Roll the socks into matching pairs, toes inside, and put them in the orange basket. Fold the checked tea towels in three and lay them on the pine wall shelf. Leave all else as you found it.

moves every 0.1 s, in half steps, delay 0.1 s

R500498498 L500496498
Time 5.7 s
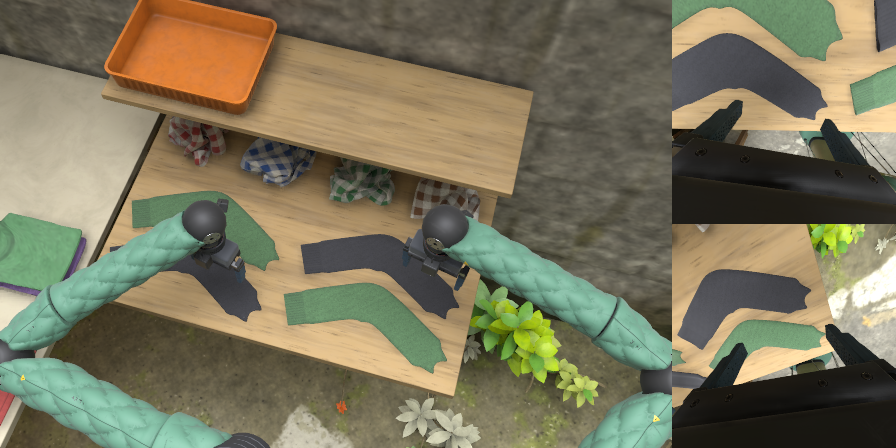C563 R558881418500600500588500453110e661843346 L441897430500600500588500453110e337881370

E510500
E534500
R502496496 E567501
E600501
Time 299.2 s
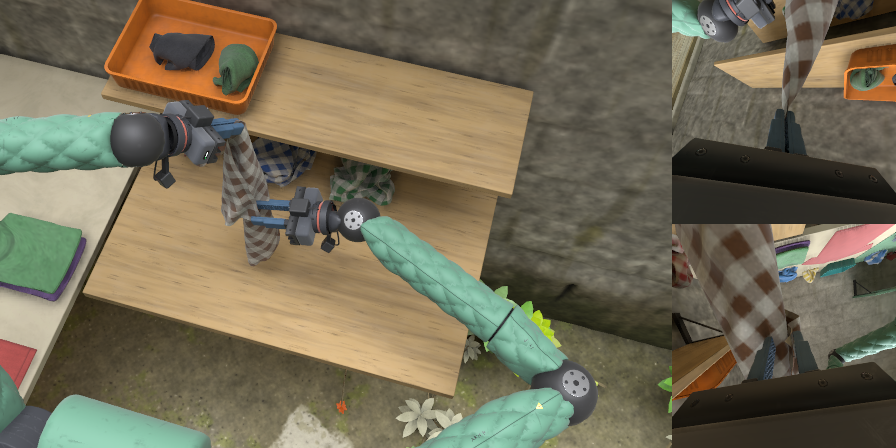C563 R465847438404521519481500402027e609844341 L464783447564557551438501578002e303751397

hold
hold
hold
hold
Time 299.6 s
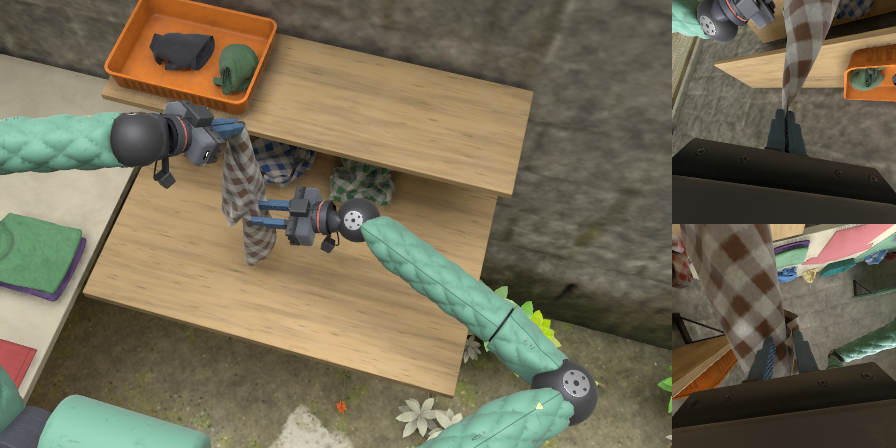C563 R465847438404521519481500402027e609844341 L464783447564557551438501578002e303751397

hold
hold
hold
hold
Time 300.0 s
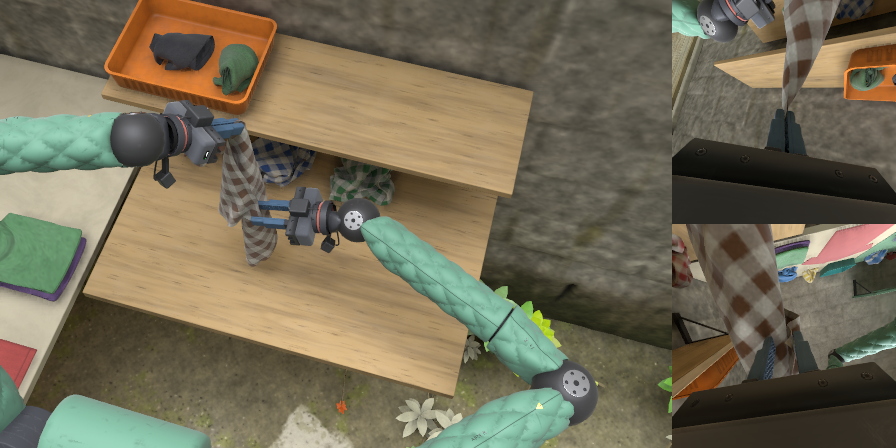C563 R465847438404521519481500402027e609844341 L464783447564557551438501578002e303751397

hold
hold
hold
hold
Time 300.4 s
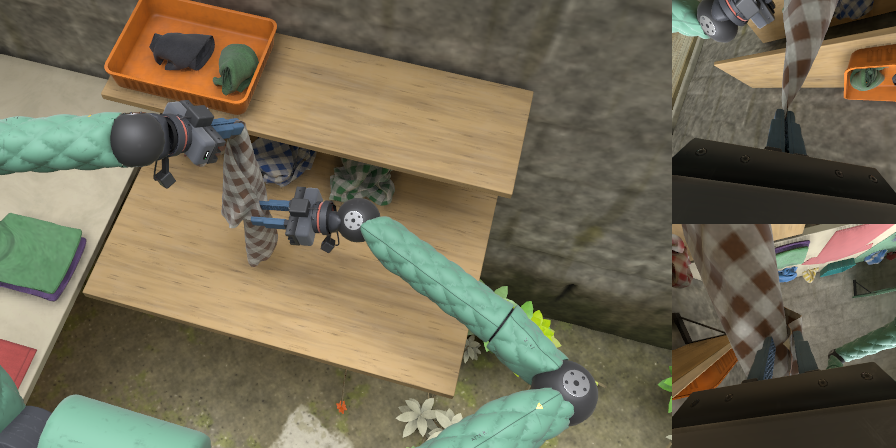C563 R465847438404521519481500402027e609844341 L464783447564557551438501578002e303751397

hold
hold
hold
hold
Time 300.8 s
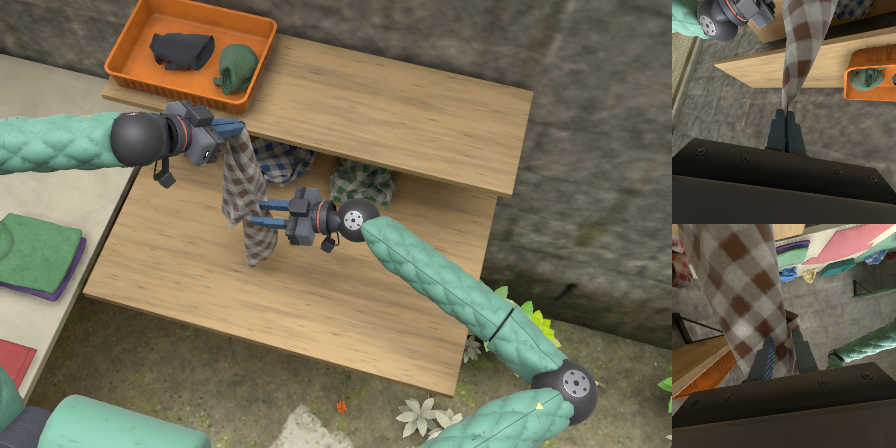C563 R465847438404521519481500402027e609844341 L464783447564557551438501578002e303751397

hold
hold
R494498494499500498490
R488496489499500498490
R489496491502500499490
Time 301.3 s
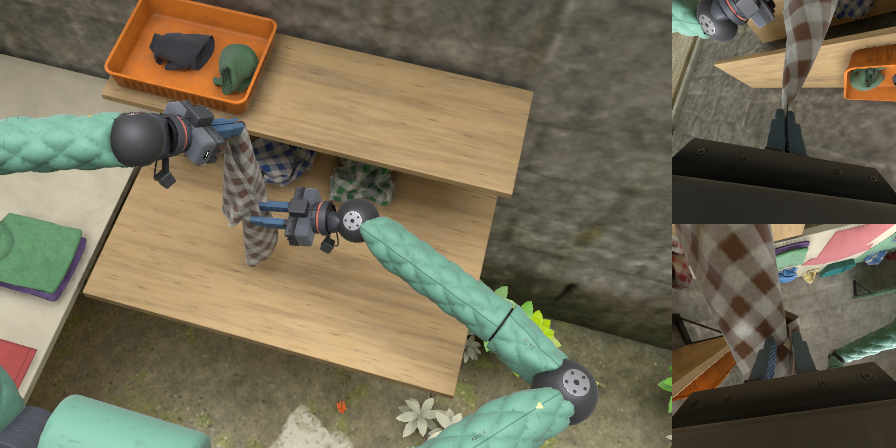C563 R465847437404521519481500402023e609844341 L464783447564557551438501578002e303751397

R494496495502500499492
R499496498500500500492
R499496498500500500495
hold
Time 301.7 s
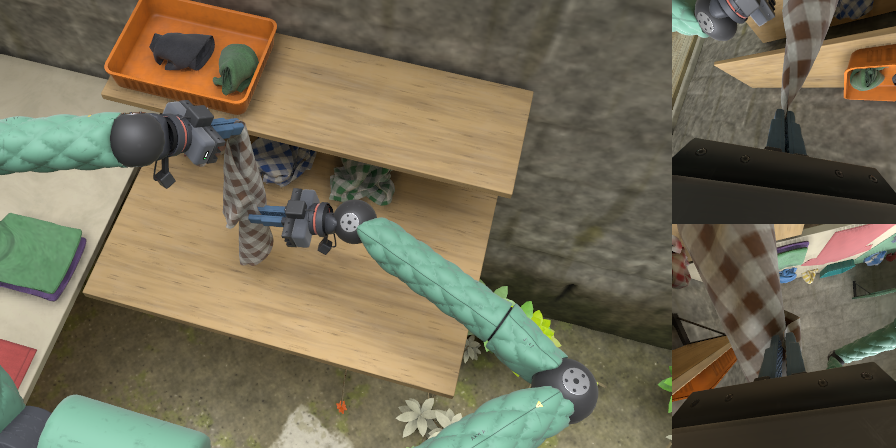C563 R463847437404521519481500402002e609843341 L464783447564557551438501578002e303751397

hold
hold
hold
hold
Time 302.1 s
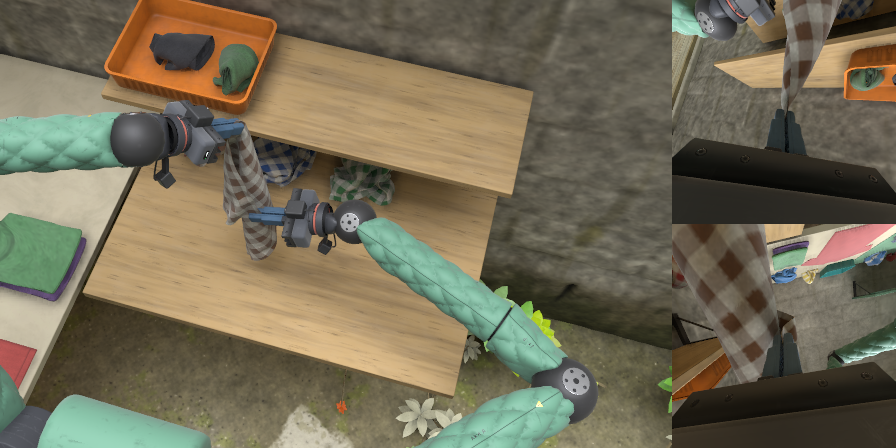C563 R463847437404521519481500402002e609843341 L464783447564557551438501578002e303751397

hold
hold
hold
R510496497499502496500 L498498499499494502500
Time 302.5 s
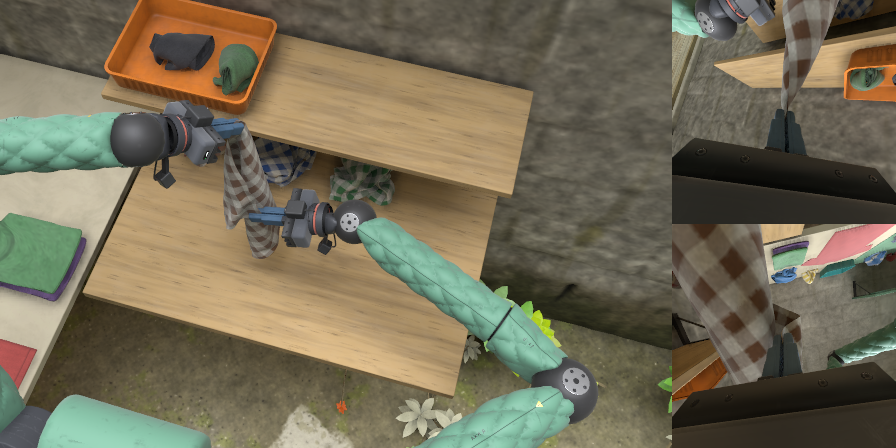C563 R463847437404521519481500402002e609843341 L464783447564557551438501578002e303751397

R521492494498502492500 L496500499497486503500
R535486491498504488500 L496502499495478504500
R543486491497504484500 L494504500494470506500e541462498
R545484490494504481500 L494506500492466507500
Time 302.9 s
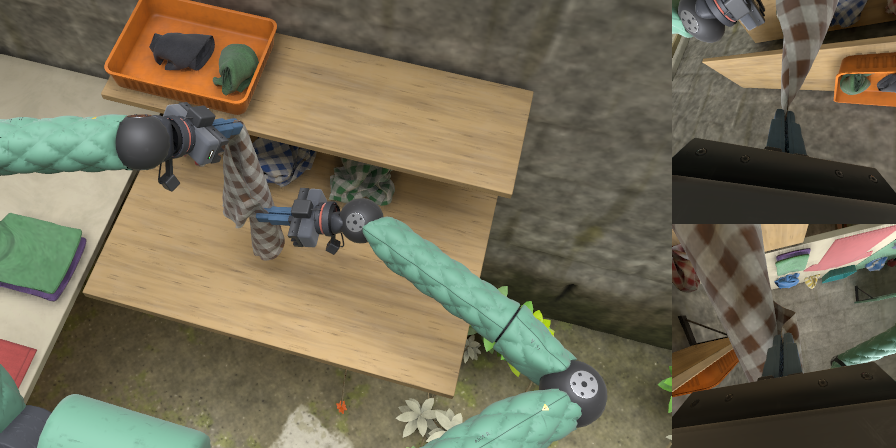C563 R468846436406527521478500402002e611838339 L463784447557560556429502570002e306749397

R543484491494504481500 L492506502492466507500
R542482493496506480500 L490508503492466507500
R541484496497506482500e508450485 L489508504494466506500e552462499
R536482495494504481500 L489506504494466506500e551462497
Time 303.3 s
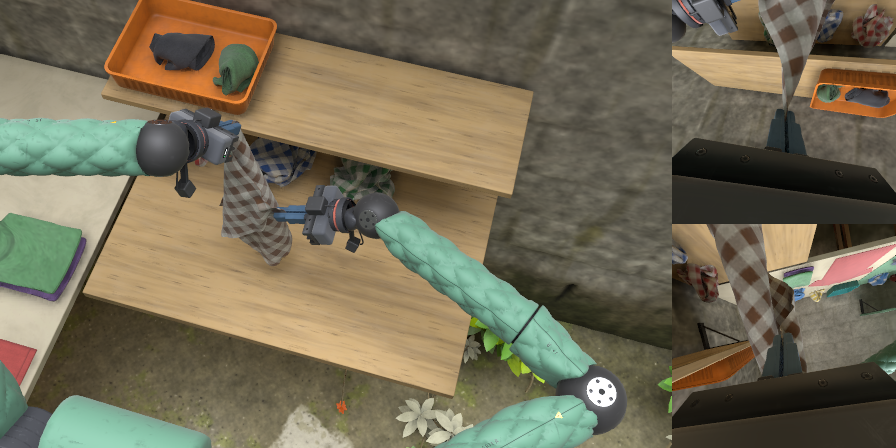C563 R478843435411540523475500403002e615827333 L461786448539566564414502551002e313740395

R534482496494504481500 L488504502492468507500e552468499
R532482496494504481500 L488506502491468505500e551472503
R531480499496504480500 L488508502490466503500e552476505
R529480499496502480500 L488508502488468502500e549480508
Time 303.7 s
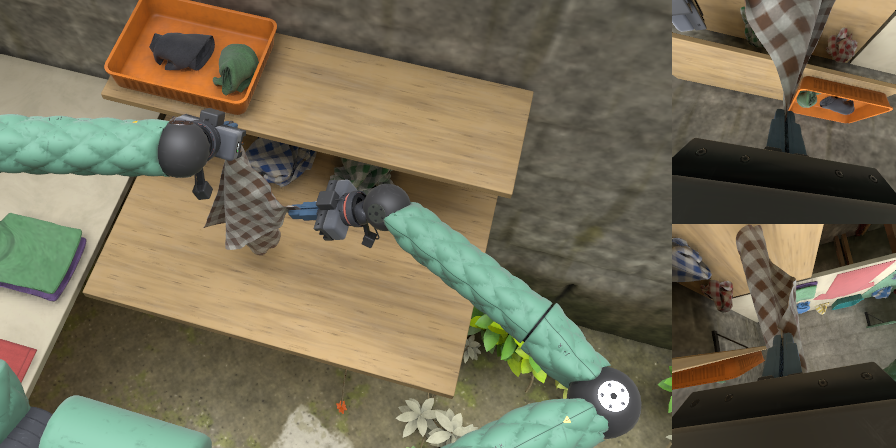C563 R485840434418552523472500404002e616816329 L459788449521571567404501529002e322732393

R527480500494500481500 L489508504485468500500e545486509
R527480500494500481500 L487506504485468500500
R527480500494500481500 L489510504485468500500
R527478500494500481500 L489508505485468498500
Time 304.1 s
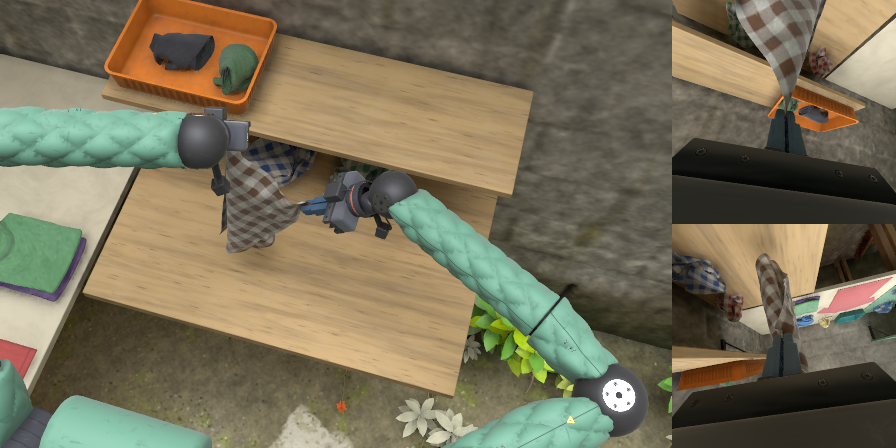C563 R491837435425562522472500404002e616808328 L458790450508577564400502509002e330728393

R525478501494500481500 L489508505487470498500
R526478503494500479500 L489508505487468498500e540496513
R524478503494500479500 L489508505487468498500e541496512
R522476504494500481500 L489506505485468500500e541498517
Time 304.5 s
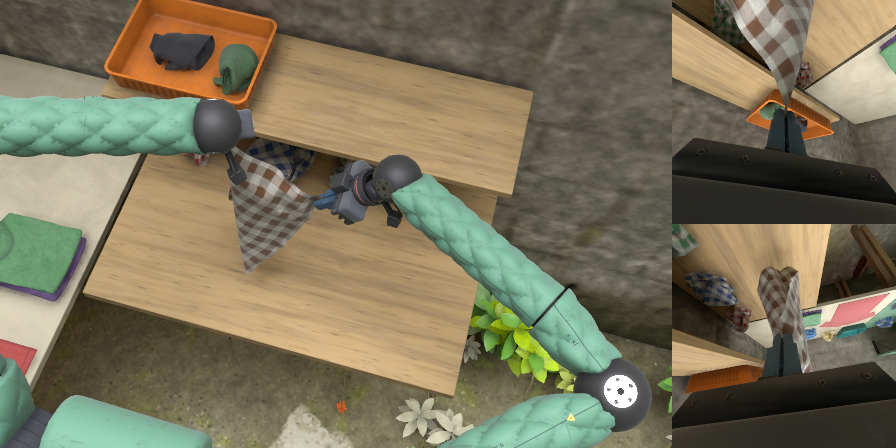C563 R498832435436574519472500404002e615801328 L456792452494584554401503483002e336727394

R518474503496500480500 L490508507485468500500e537502520
R514474504496500480500 L490508507485468498500e536504521
R512474507494500481500 L489510505487468498500e534508521
R509474508494500481500 L491508505488470495500e527510521
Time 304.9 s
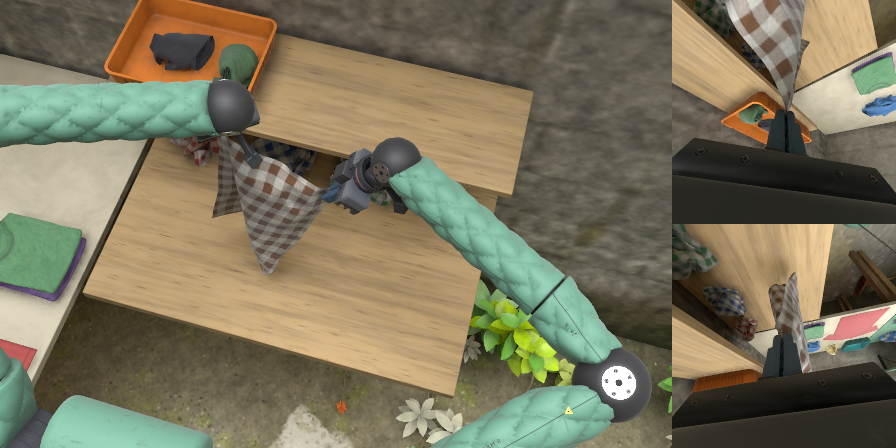C563 R503828437446583516472500404002e612794330 L455794454483589542408501461002e342726395

R504472507494500479500 L491508505488470493500e522512523
R504470505494500479500 L491506505488470489500e515514523
R504470505494500479500 L490508503488470487500e509516522
R506472505496502480500 L493508504490470486500e506518521
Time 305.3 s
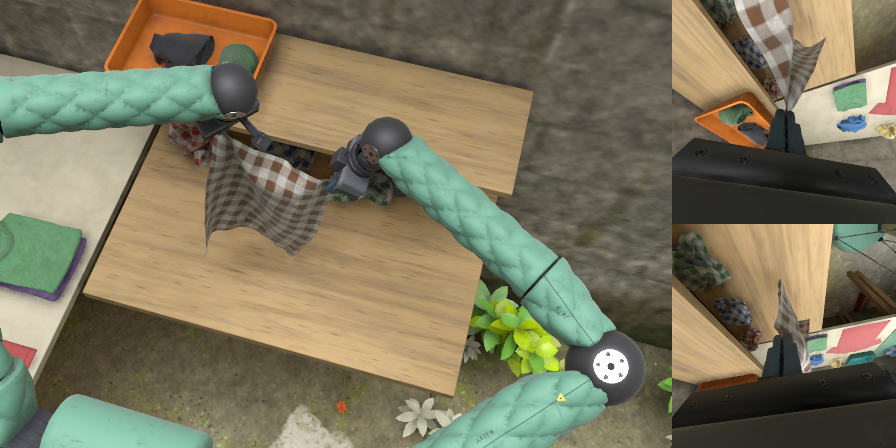C563 R504823438457589512472500404002e608786334 L454796455480593532417502444002e344727397

R504470505496500480500 L493506504490470486500e506520521
R506468505494500481500 L493508504490470486500e505520522
R504466507494500479500 L494506506490470486500e501520523
R504466505494500479500 L494508506490470486500e501520523
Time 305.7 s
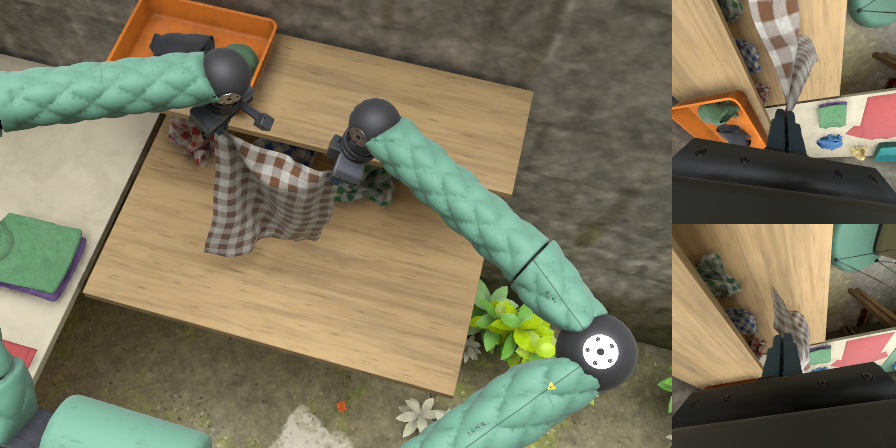C563 R506817440471595508472500404002e603778338 L452799456484597519434504425002e343729399

R504466505494500479500 L494508506489470485500e500522521
R504466505494500481500 L492506507489472485500e498522520
R504464505496500480500 L494506506490470486500e496524522
R506464505496500480500 L494508506490470486500e492538534
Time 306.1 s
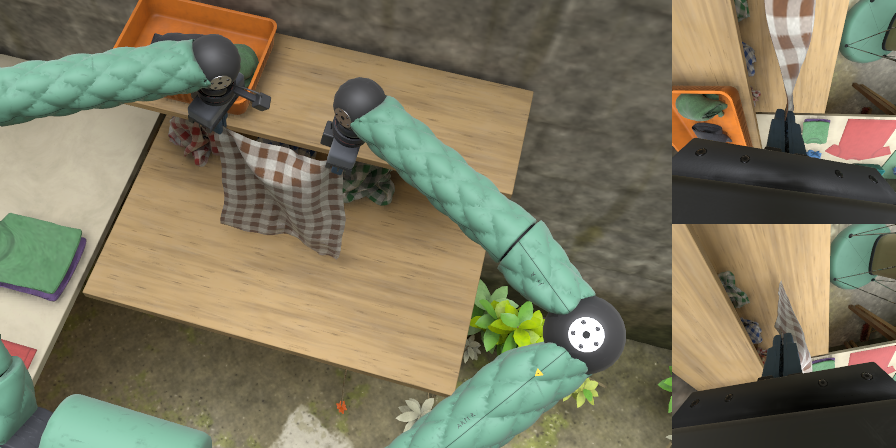C563 R507811441484599504472500404002e596770342 L452801458491599510449504414002e340732401

R505464503494500481500 L494508506488472487500e486550542
R503470503495500483500 L494504506490476488500e490542535
R501476502496500489500 L495502504493482492500
R501486498498500494500
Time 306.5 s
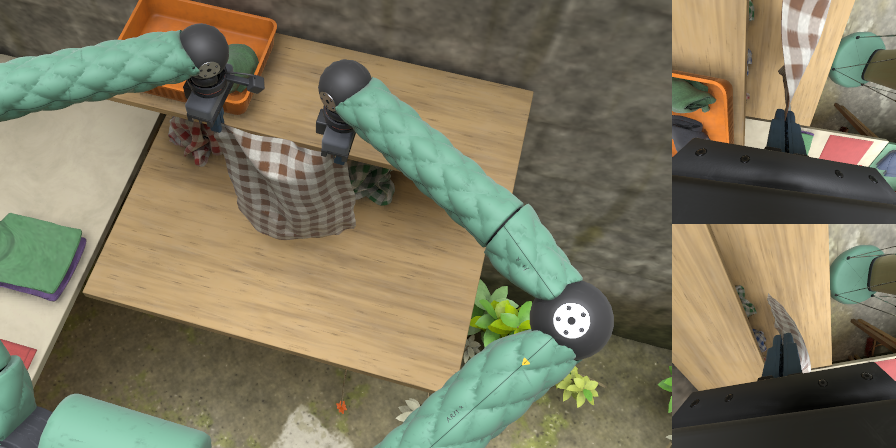C563 R508805443497600501472500404002e590762345 L451803460499600501468501405002e336738406

R503492495 L501498496
hold
hold
hold
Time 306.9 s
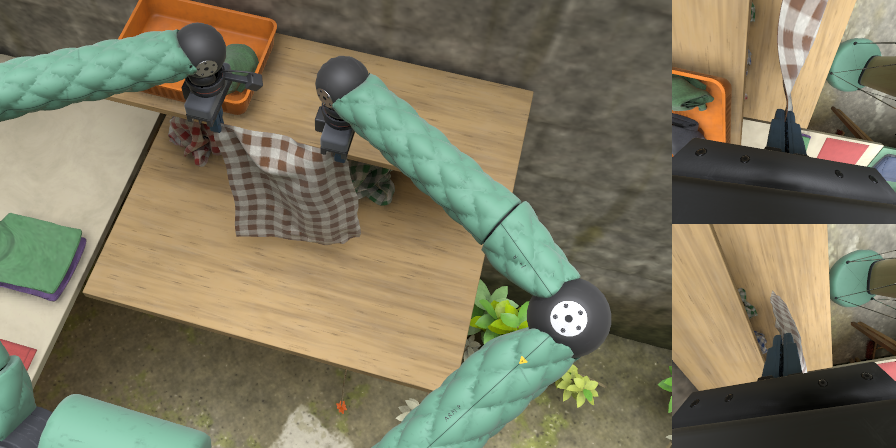C563 R509803443500600500472500404002e589761345 L451803460500600500471500404002e335739406

hold
R496498499
hold
hold
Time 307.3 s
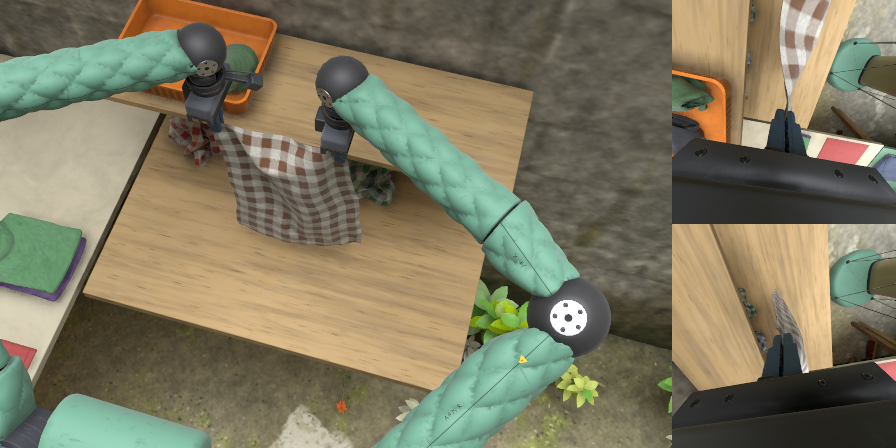C563 R509803443500600500472500404002e589761345 L451803460500600500471500404002e335739406

L499496496
hold
hold
hold
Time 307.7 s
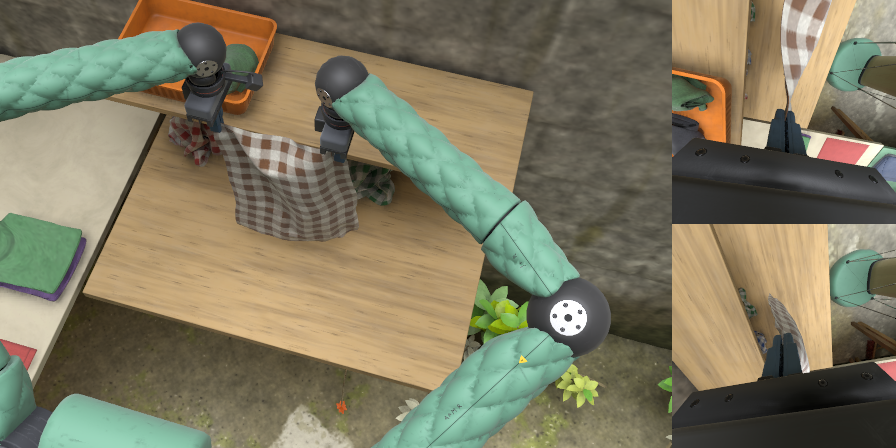C563 R509803443500600500472500404002e589761345 L451803460500600500471500404002e335739406

hold
hold
hold
hold
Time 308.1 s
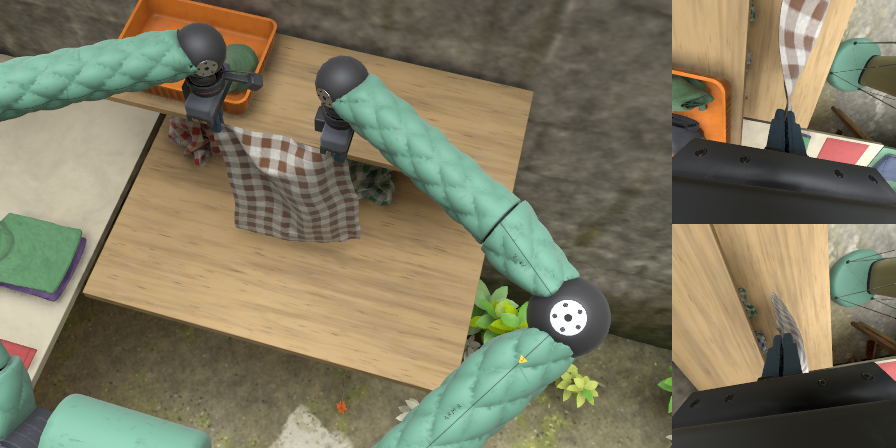C563 R509803443500600500472500404002e589761345 L450803460500600500471500404002e335739406

hold
hold
hold
hold
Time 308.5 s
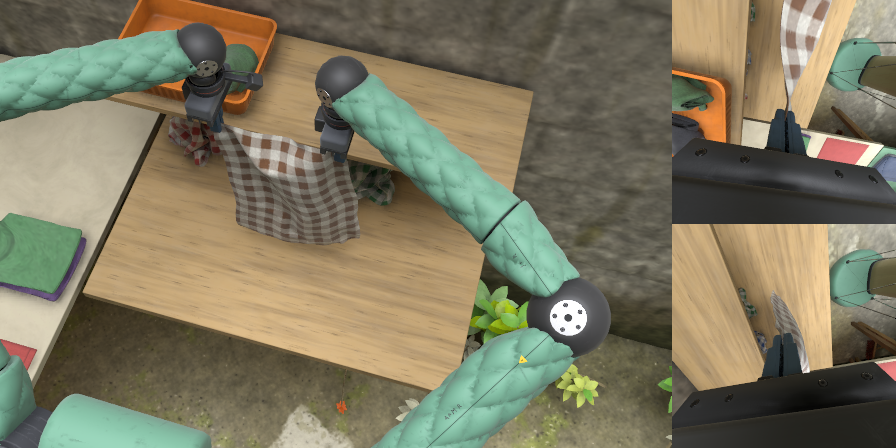C563 R509803443500600500472500404002e589761345 L451803460500600500471500404002e335739406

hold
hold
hold
hold
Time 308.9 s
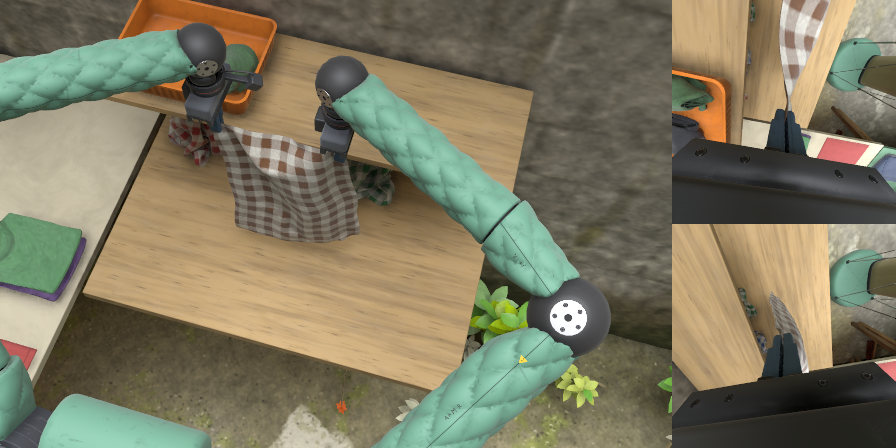C563 R509803443500600500472500404002e589761345 L450803460500600500471500404002e335739406

hold
hold
hold
hold
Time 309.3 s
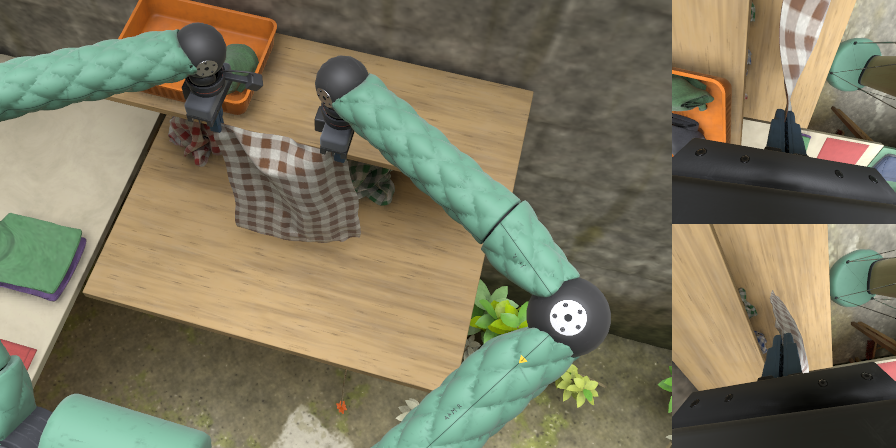C563 R509803443500600500472500404002e589761345 L450803460500600500471500404002e335739406

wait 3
R500498500 L499498498
R508500506 L506500506
R519502515 L513502517
R531506526e496512516 L521506529
